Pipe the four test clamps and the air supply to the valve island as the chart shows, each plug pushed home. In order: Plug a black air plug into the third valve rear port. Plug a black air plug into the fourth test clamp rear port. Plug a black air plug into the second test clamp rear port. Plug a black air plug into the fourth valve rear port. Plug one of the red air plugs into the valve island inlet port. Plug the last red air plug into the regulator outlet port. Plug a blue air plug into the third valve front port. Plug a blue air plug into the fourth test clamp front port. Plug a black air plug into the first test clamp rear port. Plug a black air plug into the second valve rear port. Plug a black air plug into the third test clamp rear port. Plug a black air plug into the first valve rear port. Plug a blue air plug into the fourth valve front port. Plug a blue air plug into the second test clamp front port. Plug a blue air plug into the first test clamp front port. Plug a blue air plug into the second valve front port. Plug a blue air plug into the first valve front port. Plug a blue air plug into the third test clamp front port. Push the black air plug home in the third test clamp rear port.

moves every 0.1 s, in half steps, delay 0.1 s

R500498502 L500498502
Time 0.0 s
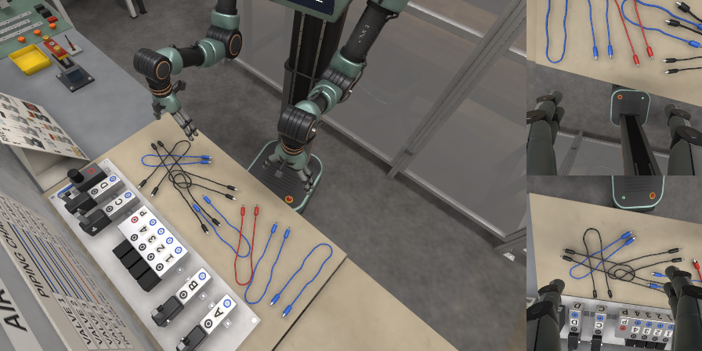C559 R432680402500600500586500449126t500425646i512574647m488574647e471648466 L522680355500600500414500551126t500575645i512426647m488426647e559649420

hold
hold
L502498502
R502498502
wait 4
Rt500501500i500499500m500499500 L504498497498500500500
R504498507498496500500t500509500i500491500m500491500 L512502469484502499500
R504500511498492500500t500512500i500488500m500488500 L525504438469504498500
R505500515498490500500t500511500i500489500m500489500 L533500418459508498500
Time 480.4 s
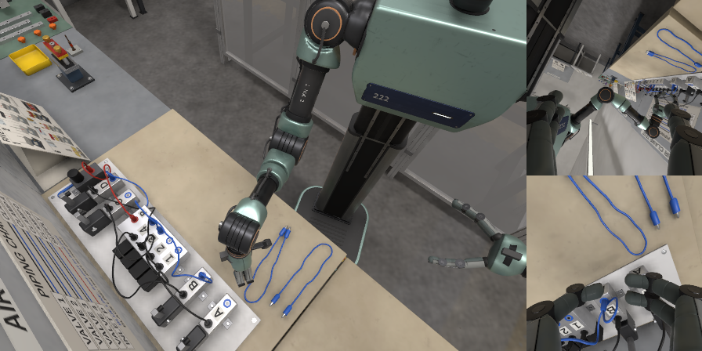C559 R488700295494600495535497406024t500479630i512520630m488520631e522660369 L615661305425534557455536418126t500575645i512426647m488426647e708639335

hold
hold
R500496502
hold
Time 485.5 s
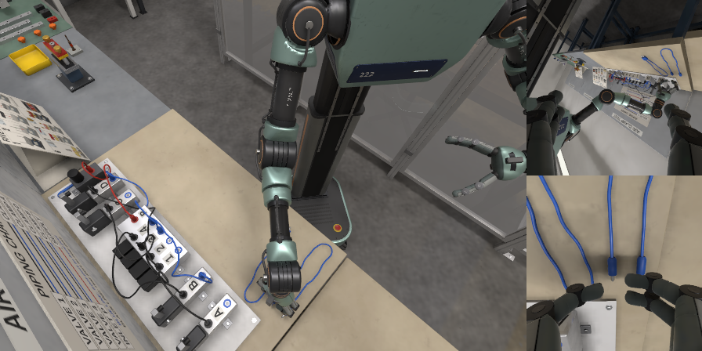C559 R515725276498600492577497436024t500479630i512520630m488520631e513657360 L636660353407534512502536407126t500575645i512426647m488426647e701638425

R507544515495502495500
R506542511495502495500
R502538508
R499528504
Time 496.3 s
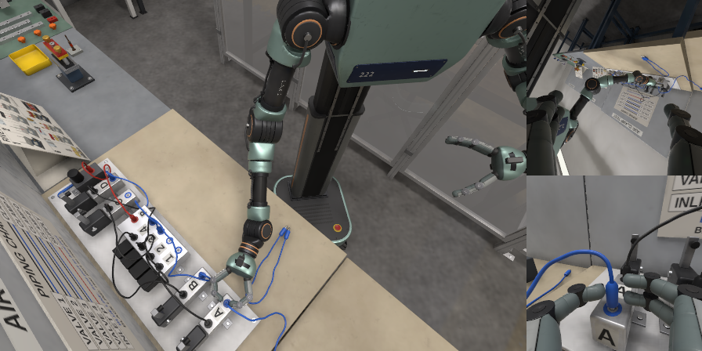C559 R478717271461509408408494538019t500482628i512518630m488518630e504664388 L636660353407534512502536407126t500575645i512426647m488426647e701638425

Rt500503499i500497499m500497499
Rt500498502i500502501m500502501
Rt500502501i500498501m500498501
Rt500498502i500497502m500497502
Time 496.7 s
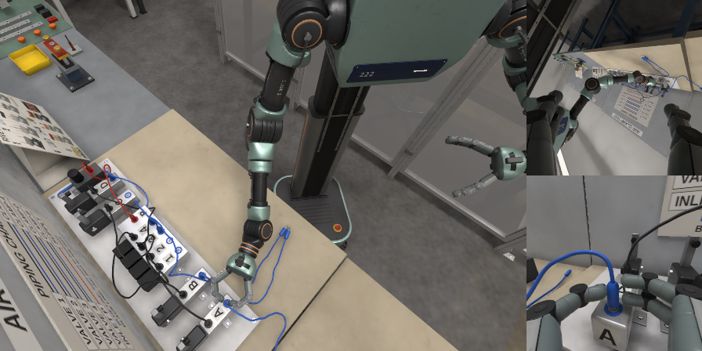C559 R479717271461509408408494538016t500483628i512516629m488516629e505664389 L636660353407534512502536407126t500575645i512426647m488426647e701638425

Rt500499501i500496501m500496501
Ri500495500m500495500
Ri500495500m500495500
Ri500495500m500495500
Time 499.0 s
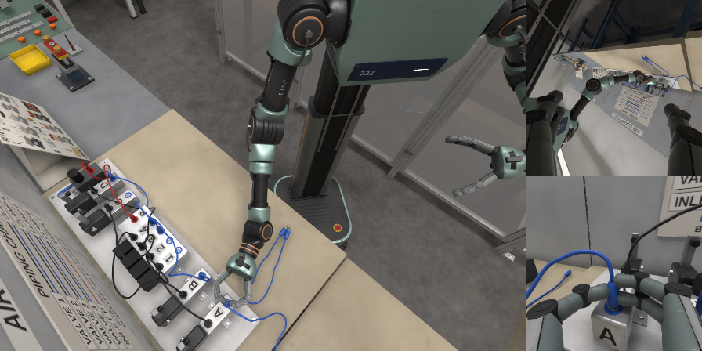C559 R479718271461507408408494538005t500486629i512508631m488510630e505664386 L636660353407534512502536407126t500575645i512426647m488426647e700638425

R499532506
R501532506
R501536506
R502540508
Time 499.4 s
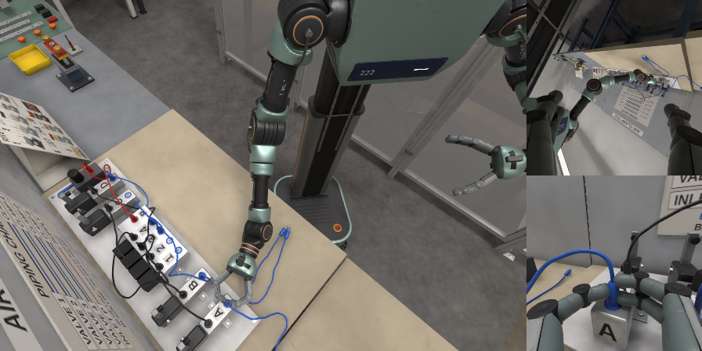C559 R479719272461506408408495539005t500486629i512508631m488510631e506664385 L636660354407534512502536407126t500575645i512426647m488426647e700638425

R502544508
R502548510
R495506493502500500500 L494500491
hold
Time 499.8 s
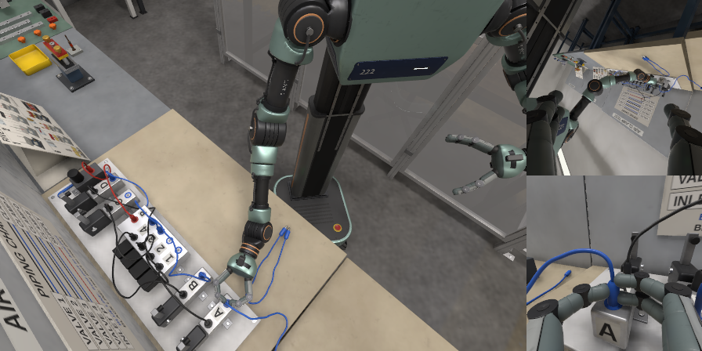C559 R479719272461505408408495539005t500486628i512508632m488510631e506664383 L636660354407534511502536407126t500575645i512426647m488426647e700638425

hold
hold
hold
hold
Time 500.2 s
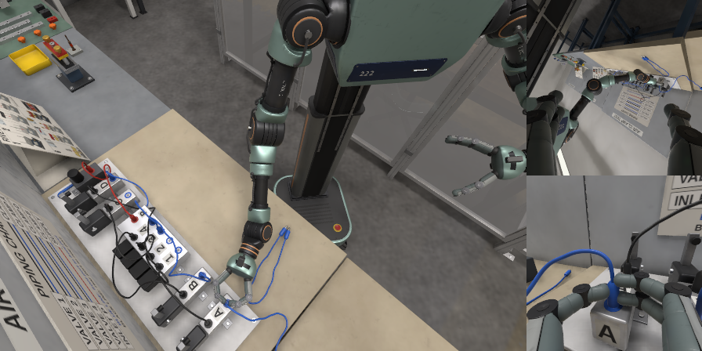C559 R479719271461506408408494538005t500486628i512508631m488510630e506664385 L636660353407534512502536407126t500575645i512426647m488426647e701638425

R498502498
hold
hold
hold
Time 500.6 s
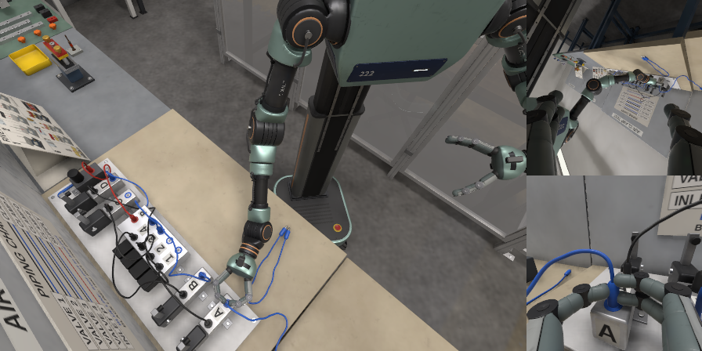C559 R479719271461506408408494538005t500486628i512508631m488510631e506664386 L636660353407534512502536407126t500575645i512426647m488426647e701638425

R498500500
hold
hold
hold
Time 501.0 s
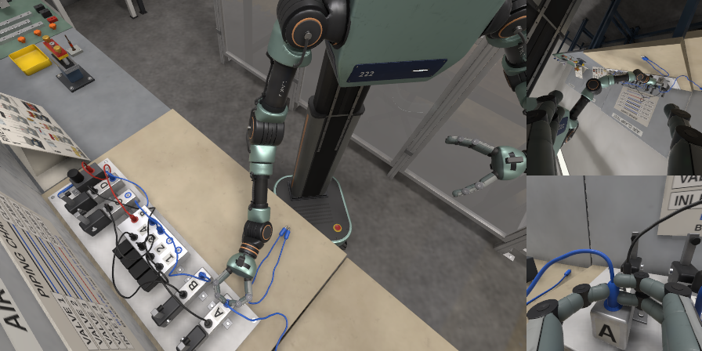C559 R479719271461506408408494538005t500486629i512508631m488510631e506664386 L636660353407534512502536407126t500575645i512426647m488426647e701638425

R498498500
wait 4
Rt500517489i500485490m500484491
Rt500509494i500495494m500493495
Rt500498499i500507498m500505499
Rt500493501i500512499m500510500
Rt500492501i500512500m500511500
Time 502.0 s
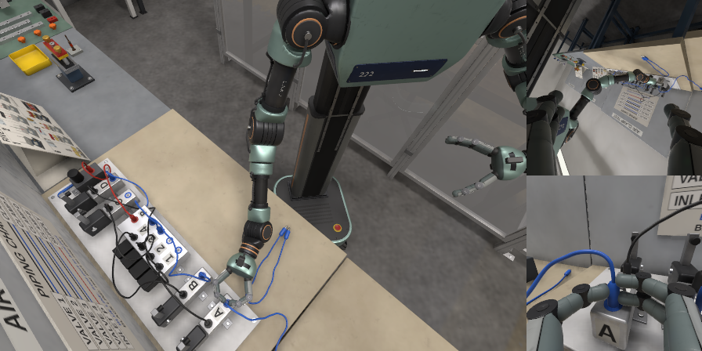C559 R479719271461506408408494538009t500485628i512511630m488512630e506664386 L636660353407534512502536407126t500575645i512426647m488426647e701638425

R498500502t500492502
Rt500497501i500503501m500503501
hold
Rt500501500m500499500
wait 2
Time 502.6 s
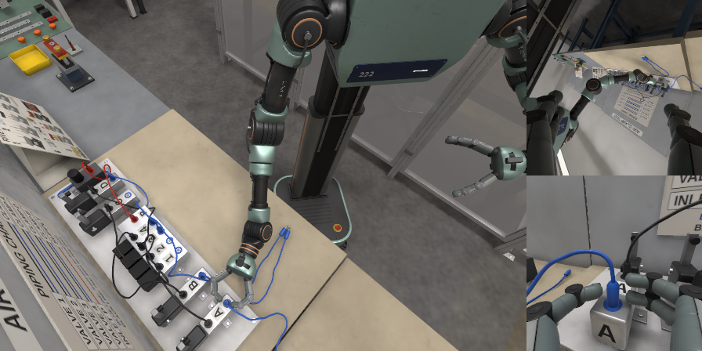C559 R478719271461506408408494539025t500478630i512520631m488520631e506664386 L636660353407535512502536407126t500575645i512426647m488426647e701638425

hold
Rt500497500i500503500m500503500
Rt500495500i500505500m500505500
Rt500496500
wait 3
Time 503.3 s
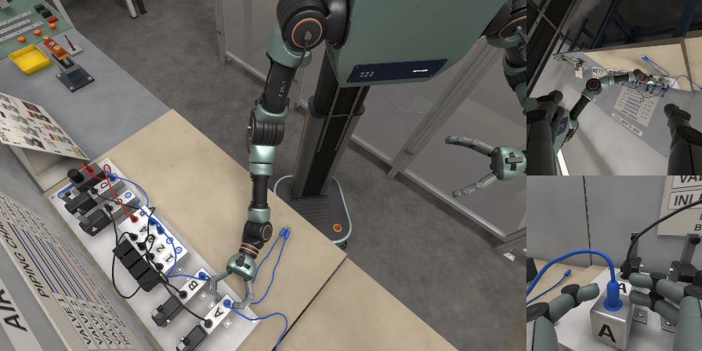C559 R479719271461506408408494539034t500474630i512525631m488525631e506664386 L636660353407534512502536407126t500575645i512426647m488426647e701638425

hold
R500488498
R497478494
R494480489
R491488483
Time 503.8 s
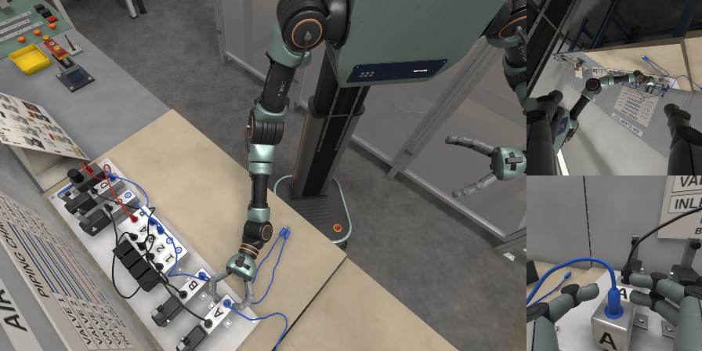C559 R478716270461506408408494539034t500474630i512525631m488525631e505664387 L636660353407534512502536407126t500575645i512426647m488426647e701638425

R491490477
R492490479
R493494487
R497498496
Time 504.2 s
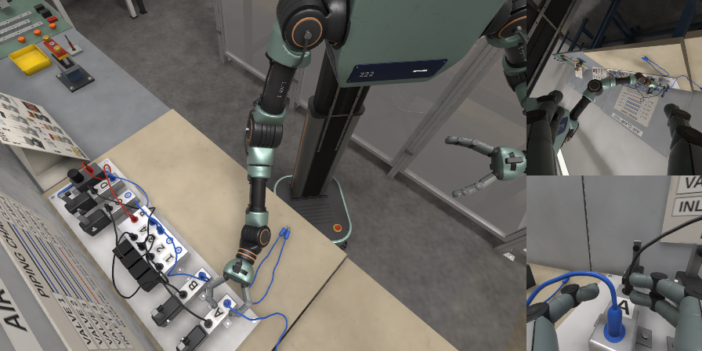C559 R477715266461506408408494539034t500474630i512525631m488525631e504663384 L636660352407534512502536407126t500575645i512426647m488426647e701638425

hold
Rt500505500i500496500m500497500
Rt500507500i500495500m500495500
Ri500495500m500495500
Ri500495500m500495500
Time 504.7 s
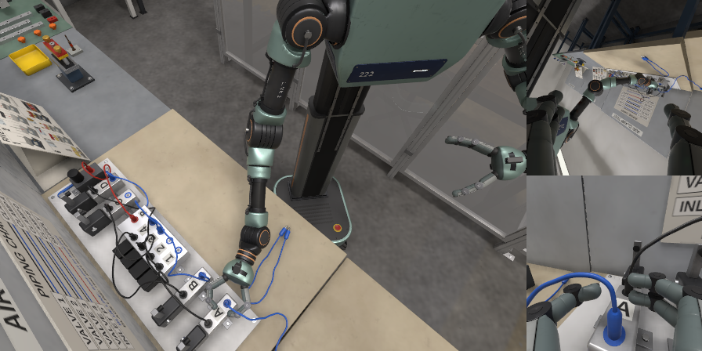C559 R477715266461506408408494539028t500478630i512523631m488523631e504663383 L636660353407534512502536407126t500575645i512426647m488426647e701638425

Ri500495500m500495500
Rt500501500i500495500m500495500
Rt500502500i500495500m500495500
Rt500503500i500495500m500495500
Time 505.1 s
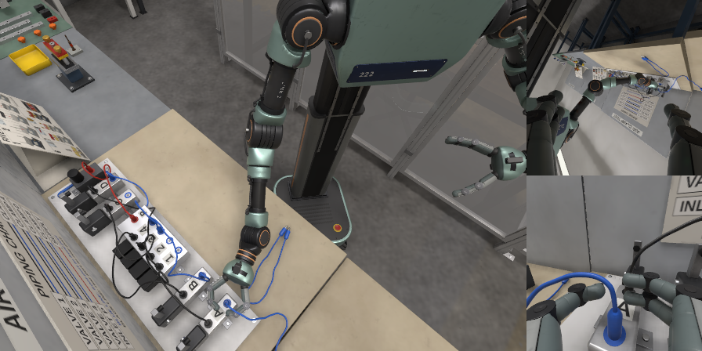C559 R477715265461506408408494539019t500481630i512517631m488517631e504663383 L636660353407534512502536407126t500575645i512426647m488426647e701638425

Rt500504500i500495500m500495500
Rt500504500i500494500m500495500
Rt500504500i500494500m500495500
Rt500504500i500494500m500495500
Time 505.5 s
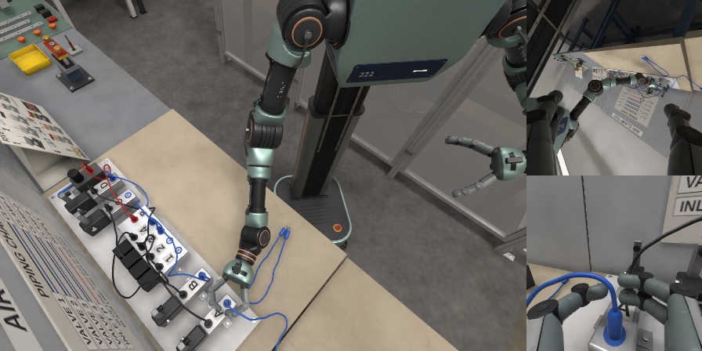C559 R477715265461506408408494539009t500485630i512511631m488511631e504663383 L636660353407534512502536407126t500575645i512426647m488426647e701638425

Rt500504500i500495500m500495500
Rt500505500m500495500
Rt500505500m500497500
Rt500505500
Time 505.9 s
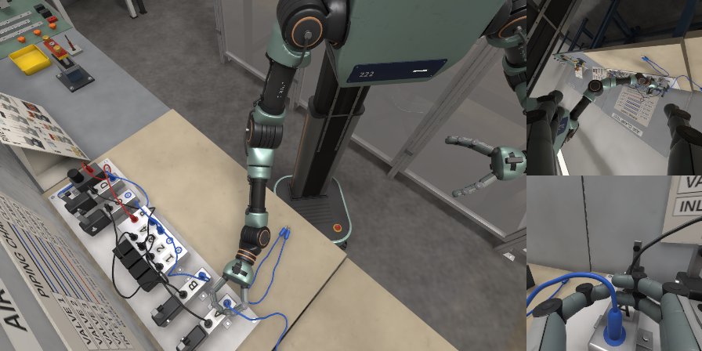C559 R477715265461506408408494539000t500490630i512505631m488506631e504663383 L636660353407534512502536407126t500575645i512426647m488426647e701638425

Rt500503497i500497498m500497498
Rt500509493i500492495m500492495
Rt500513489i500488492m500488492
Rt500512491
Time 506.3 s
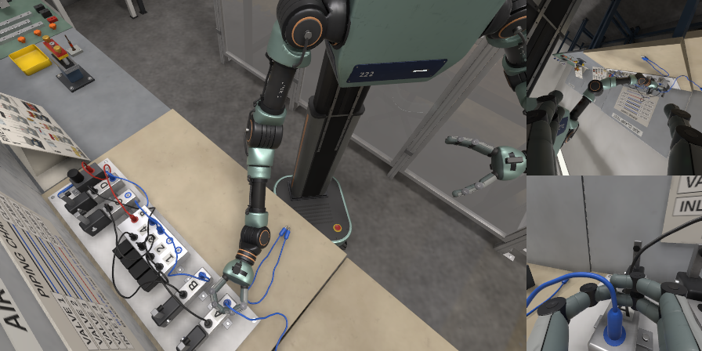C559 R477715265461506408408494539000t500494628i512503630m488503630e504663383 L636660353407534512502536407126t500575645i512426647m488426647e701638425

R501494504t500505497i500496498m500496498
R501490506t500501500i500500499m500500501
R501488506t500497501i500502501m500502501
R502488508t500497501i500502501m500503501
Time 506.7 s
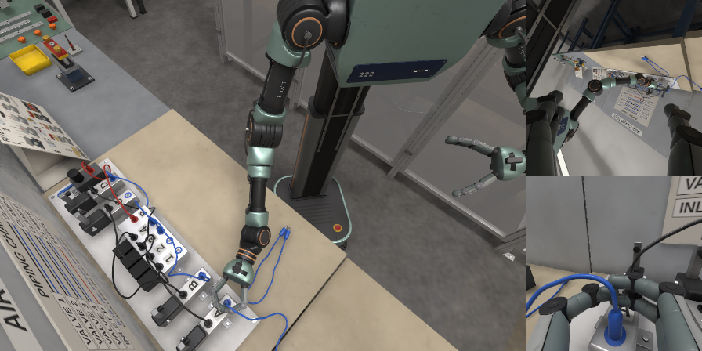C559 R477714266461506408408494539000t500496627i512501629m488501629e504663384 L636660353407534512502536407126t500575645i512426647m488426647e701638425

R502488508m500502500
R501488506m500501500
R501488506i500498500m500499500
R501486506t500506497i500493497m500494497
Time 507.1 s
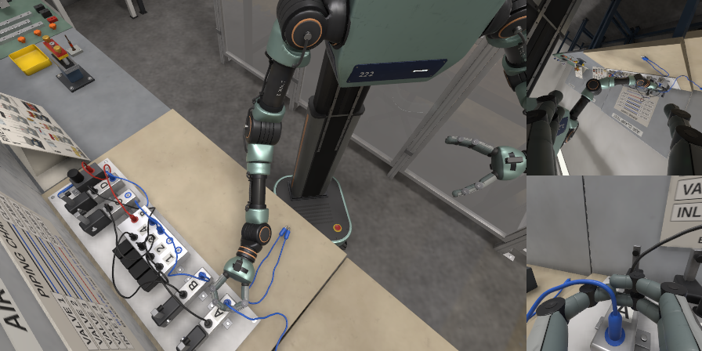C559 R477712267461506408408494539000t500493628i512503630m488504630e503664387 L636660353407534512502536407126t500575645i512426647m488426647e701638425

R499486506t500512492i500488493m500488494
R501486506t500517488i500485490m500485491
R502486508i500487491
R502486508i500487491
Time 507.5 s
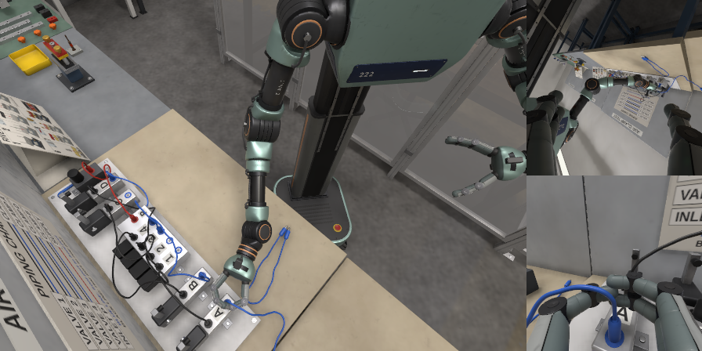C559 R478709268461506408408494539000t500496627i512499629m488500628e503664389 L635660353407534512502536407126t500575645i512426647m488426647e701638425

R502486508m500488492
R502488508
R502488508
R502488508
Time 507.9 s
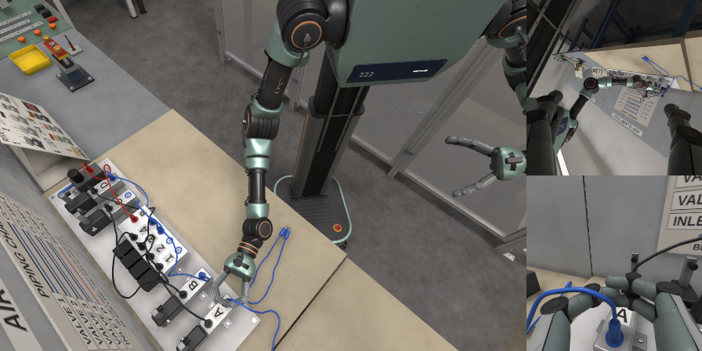C559 R478707269461506408408494539000t500498626i512498628m488499628e502664392 L635660353407535512502536407126t500575645i512426647m488426647e701638425

R504488509
R504490511
R505490513t500513490
R505492513i500488492
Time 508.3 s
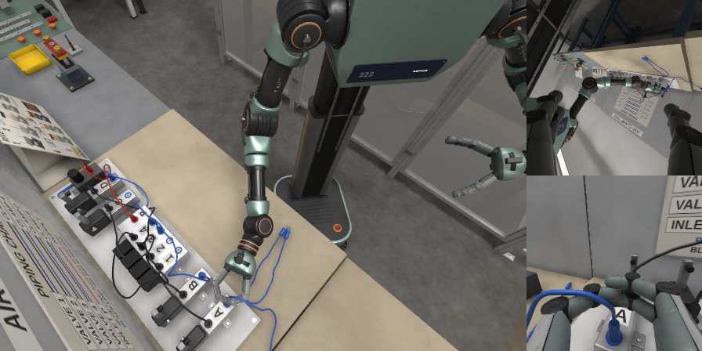C559 R479705270461506408408494539000t500498626i512498628m488499628e501664394 L635660353407535512502536407126t500575645i512426647m488426647e701638425

R504490511
R504490511
R505490513m500488492
R505492513
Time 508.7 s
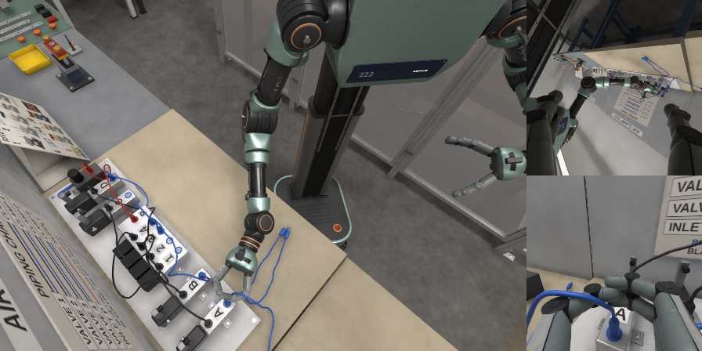C559 R479704272461506408408494539000t500499626i512498628m488498628e501664397 L635660352407535512502536407126t500575645i512426647m488426647e701638425

R505492513
R504492511t500513491
R505492513
R504490511
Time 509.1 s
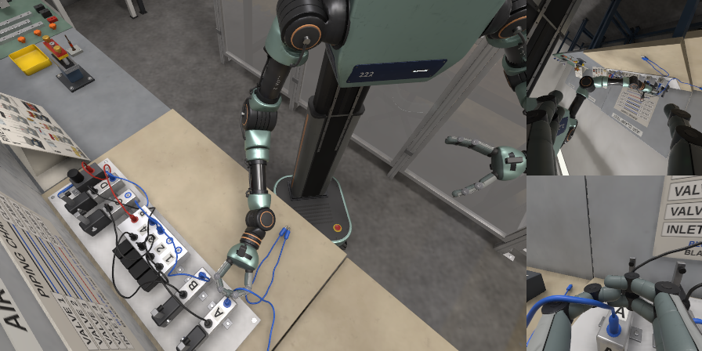C559 R480703274461506408408494539000t500499626i512497628m488498629e501663399 L635660353407535512502536407126t500575645i512426647m488426647e701638425

R504490511t500513490
R505490513
R505490513
R505492513
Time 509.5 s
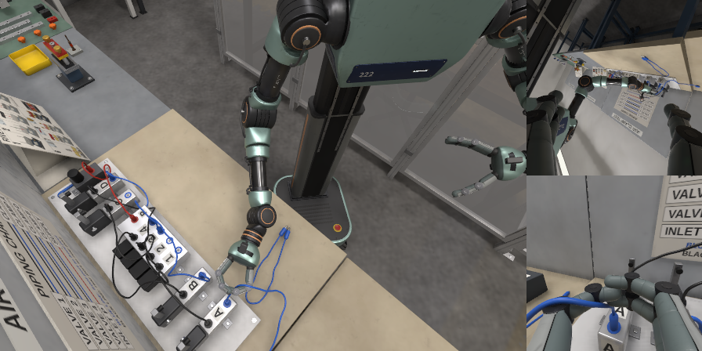C559 R481701276461506408408494539000t500499626i512497629m488498629e500663402 L635660352407535512502536407126t500575645i512426647m488426647e701638425

R506492511
R507492513
R505490513
R505490513
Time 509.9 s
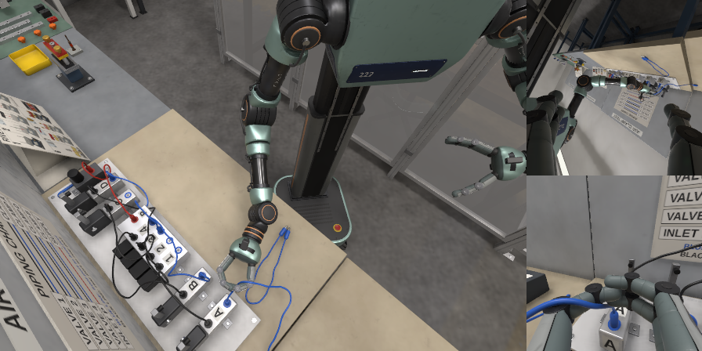C559 R482700278461506408408494539000t500500626i512497629m488498629e500663404 L635660352407535512502536407126t500575645i512426647m488426647e701638425

R505490513
R505490515
R505488515
R507490513
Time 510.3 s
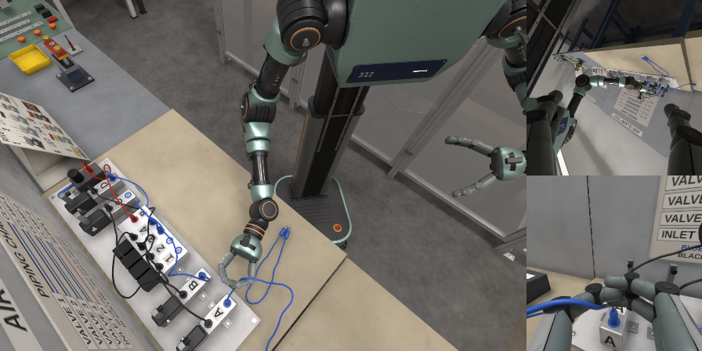C559 R483699280461506408408494539000t500500626i512497629m488498629e500663406 L635660352407535512502536407126t500575645i512426647m488426647e701638425

R507490513
R504490511
hold
R501496506
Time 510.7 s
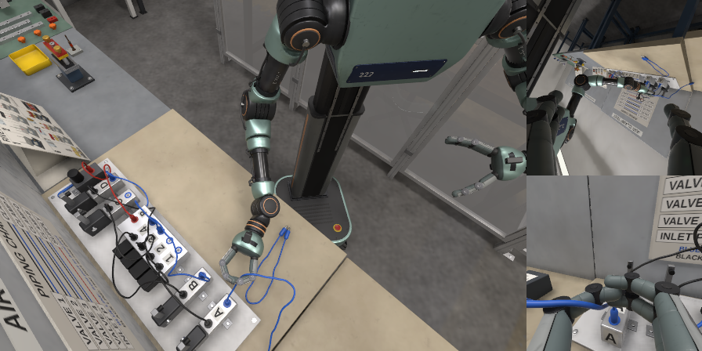C559 R483697282461506408408494539000t500500626i512497629m488498629e500662408 L635660352407535512502536407126t500575645i512426647m488426647e701638425

hold
hold
hold
hold
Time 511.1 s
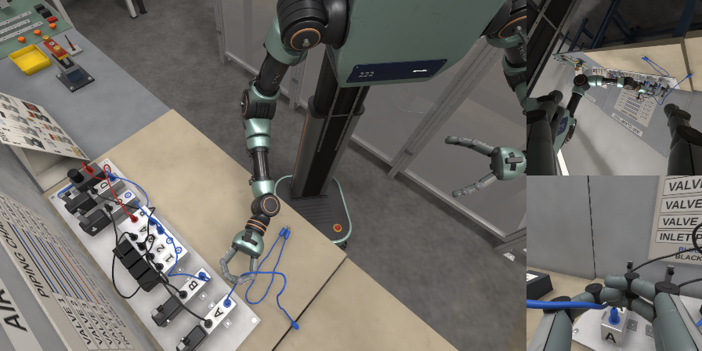C559 R484697282461506408408494539000t500500626i512497629m488498629e500662409 L635660353407535512502536407126t500575645i512426647m488426647e701638425

hold
hold
hold
hold
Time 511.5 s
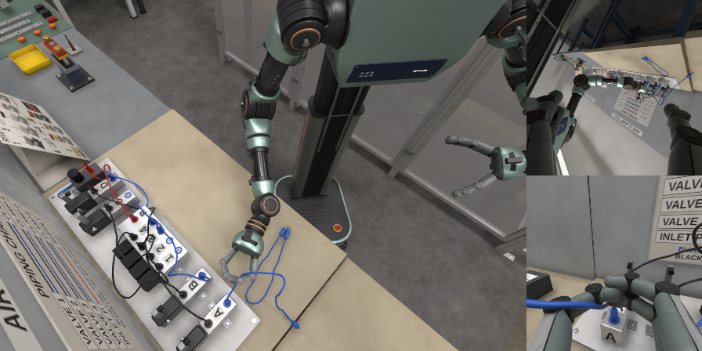C559 R484697282461506408408494539000t500500626i512497629m488498629e500662409 L635660353407535512502536407126t500575645i512426647m488426647e701638425

hold
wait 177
R509500517500494498500
R522500528502486498500
R531500533506474497500
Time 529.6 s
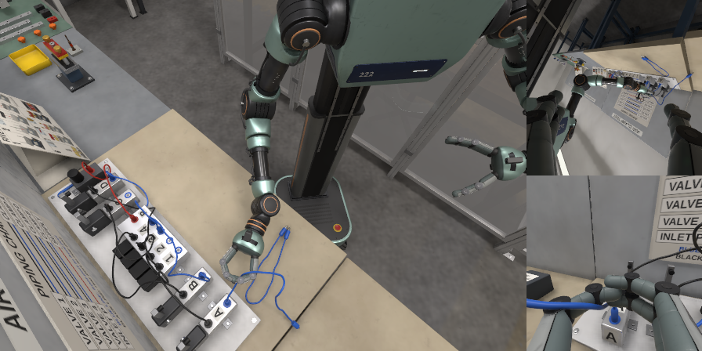C559 R484697283463506408407495537000t500500626i512497629m488498629e499662410 L635660352407535512502536407126t500575645i512426647m488426647e701638425

R537500532507464496500
R538500529512458498500
R540502529516452499500m500488491
R542502526523448502500
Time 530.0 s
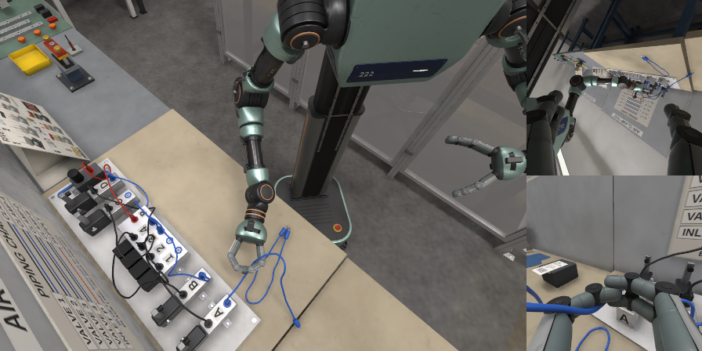C559 R492698289485512402401495515000t500500626i512497629m488498629e492658418 L636660353407534512502536407126t500575645i512426647m488426647e701638425

R542502526527448505500
R542498526530448508500
R540498527533452510500
R534498526537458511500
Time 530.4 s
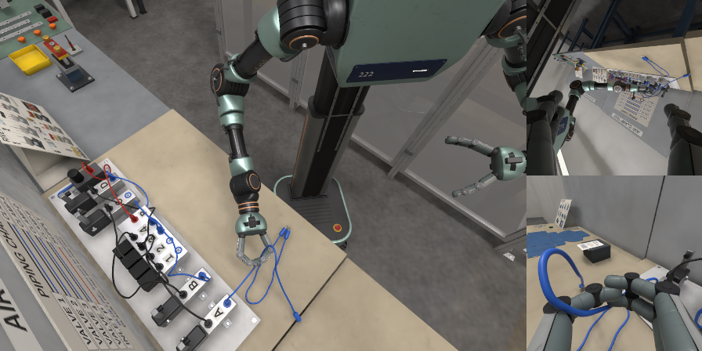C559 R502699294520530407403492477000t500500626i512497629m488498629e476648419 L635660353407535512502536407126t500575645i512426647m488426647e701638425

R525498526537466513500
R520500531542474516500m500488492
R518502541549480519500
R511504555551492523500
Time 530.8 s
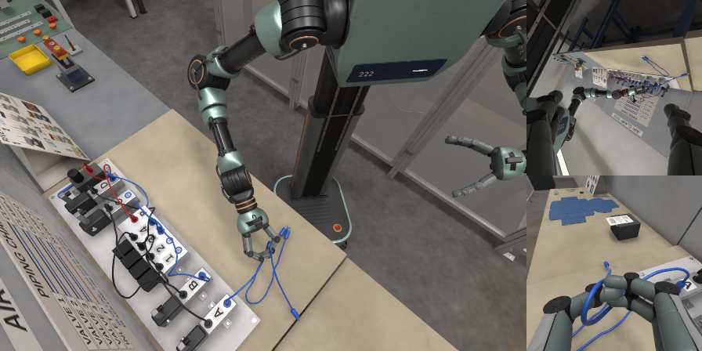C559 R508700300537556426413494451000t500500626i512497628m488497628e463638413 L635660353407534512502536407126t500575645i512426647m488426647e700638425

R501506569552504525500
R496510574545516522500
R494510575538522517500
R494510573531526514500
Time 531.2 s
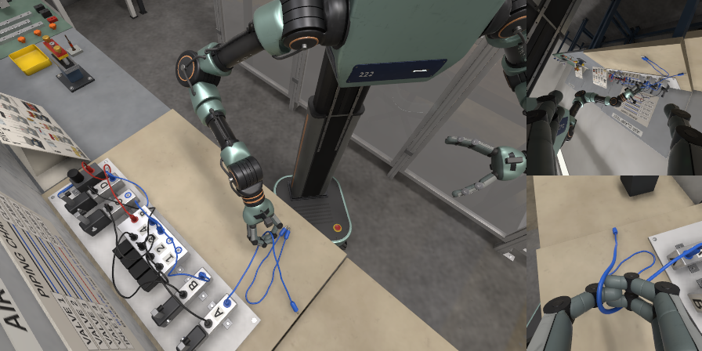C559 R509703313525583451413497451000t500500626i512497628m488497629e459633410 L635660352407535512502536407126t500575645i512426647m488426647e701638425

R497508566524524510500m500488491
R500506553517518505500
R502502530509508502500
hold
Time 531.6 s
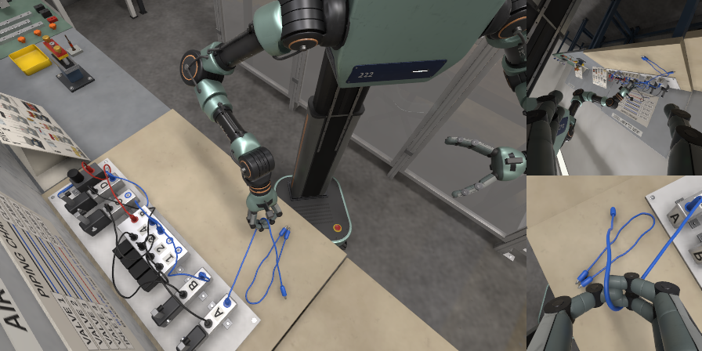C559 R507705325512592463407498465000t500500626i512497628m488498629e461634414 L635660352407535512502536407126t500575645i512426647m488426647e701638425

R504498509502502500500
hold
hold
hold
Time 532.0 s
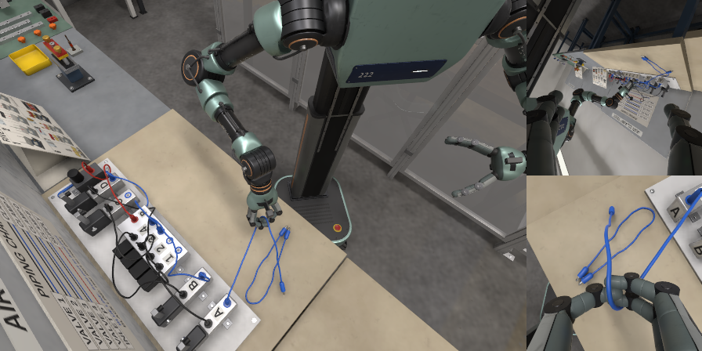C559 R507705326510593465406497466000t500500626i512497628m488498629e461635415 L635660352407535512502536407126t500575645i512426647m488426647e701638425

hold
hold
hold
hold
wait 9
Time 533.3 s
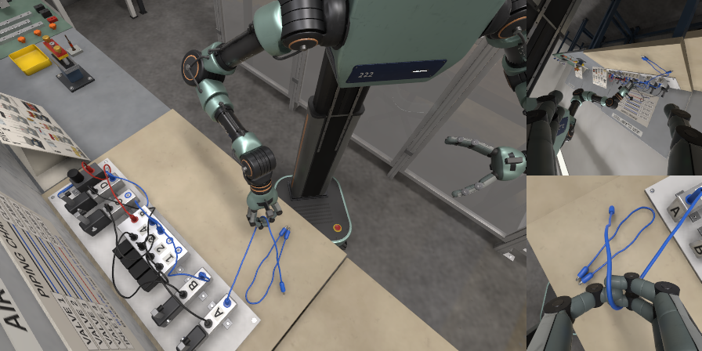C559 R507705326510593465406497466000t500500626i512497628m488498629e461635415 L635660352407535512502536407126t500575645i512426647m488426647e701638425

hold
hold
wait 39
R502514510504500499500
R498530513508500500500
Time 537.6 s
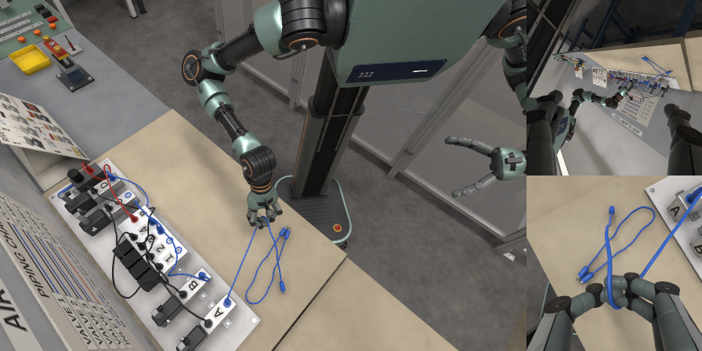C559 R507705327510593465406498466000t500500626i512497628m488498629e461635415 L635660352407535512502536407126t500575645i512426647m488426647e701638425

R497538515511500502500
R497540515511500502500
R496540513511500502500
R496540513511500502500
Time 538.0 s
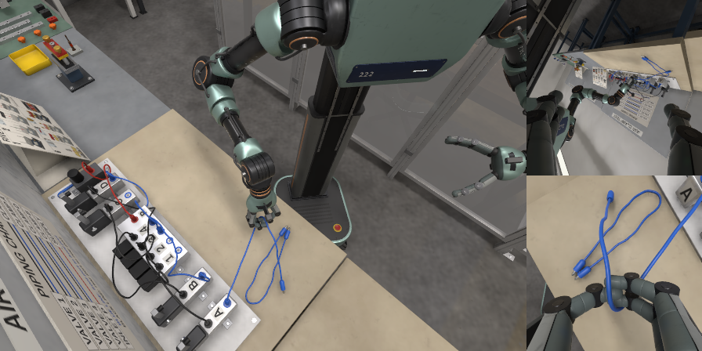C559 R506712329509595471406498466000t500500626i512497628m488498629e468642417 L635660353407535512502536407126t500575645i512426647m488426647e701638425

R494540513513500504500
R494540513513500504500
R494542513511502502500
R496540511511502502500
